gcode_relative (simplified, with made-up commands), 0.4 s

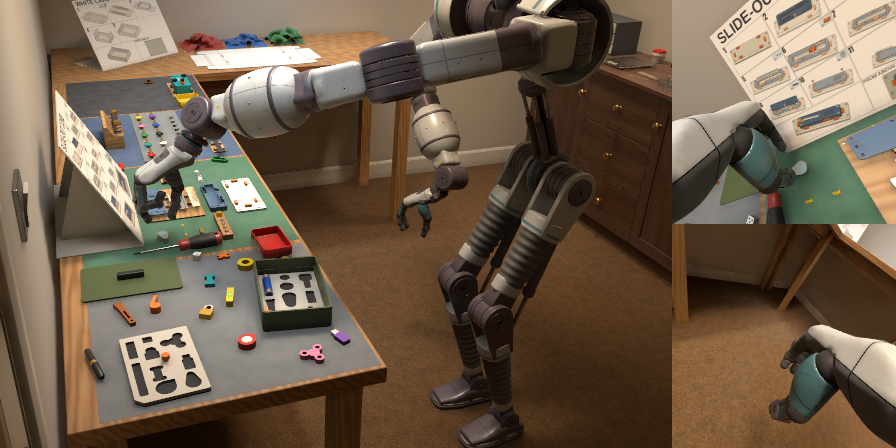R 74 -415 515, 0 -1 -100, 50 -86 1, 60, tips 21 18 153, 30 98 155, 6 98 154. L 976 40 919, 1 2 -100, -99 -12 -1, 19, tips 21 -31 153, 23 -86 155, 9 -54 93. Base. Camera 1132 1605 1676, -32 -83 -45, -94 34 2

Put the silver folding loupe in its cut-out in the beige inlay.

T1 G91 G1 X0.0 Y0.0 Z0.0 A0.0 B0.0 C0.0 S60.0
T2 G91 G1 X-2.4 Y-6.7 Z-13.4 A0.0 B0.0 C0.4 S19.2
